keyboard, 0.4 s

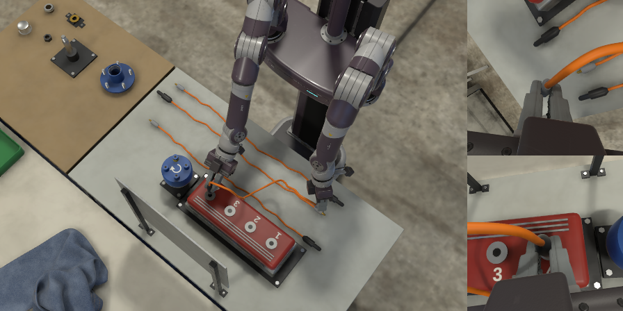R -99 1675 631, -37 74 -56, -82 2 57, 15. L 263 1646 551, 8 94 -34, -9 34 94, 11. Base. Camera 1852, -1 91 41, 100 1 0

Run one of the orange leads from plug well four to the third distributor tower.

R> a2 f13 s2 x15 L> x11
